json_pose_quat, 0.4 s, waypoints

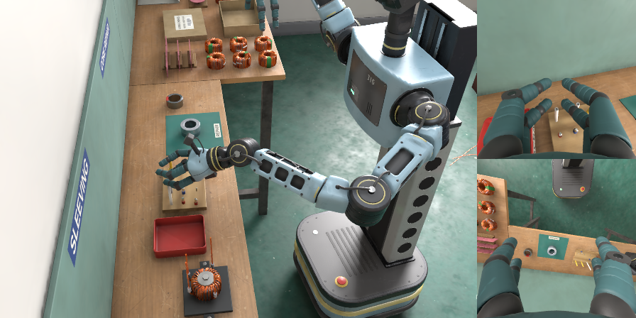R 372 -176 1192, 0 0 -100, 0 100 0, 112, tips 19 -66 131, 19 66 131, -19 66 131, -19 -66 131. L 711 91 934, 82 -38 -42, -42 -91 0, 14, tips 19 15 131, 19 -15 131, -19 -15 131, -19 15 131. Base. Camera 792 1031 1817, -21 -71 -67, -96 29 -1
{"right": {"position": [0.372, -0.176, 1.192], "rotation": [0.001, 0.000, -1.000, -0.001], "gripper": 0.112, "thumb": [0.019, -0.066, 0.131], "index": [0.019, 0.066, 0.131], "middle": [-0.019, 0.066, 0.131], "ring": [-0.019, -0.066, 0.131]}, "left": {"position": [0.711, 0.091, 0.934], "rotation": [0.115, 0.824, -0.181, 0.524], "gripper": 0.014, "thumb": [0.019, 0.015, 0.131], "index": [0.019, -0.015, 0.131], "middle": [-0.019, -0.015, 0.131], "ring": [-0.019, 0.015, 0.131]}, "base": [0.000, 0.000, 0.000]}

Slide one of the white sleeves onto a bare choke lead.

{"right": {"rotation": [0.000, 0.000, -1.000, -0.001]}, "left": {"position": [0.712, 0.090, 0.904], "rotation": [0.115, 0.824, -0.181, 0.525]}}
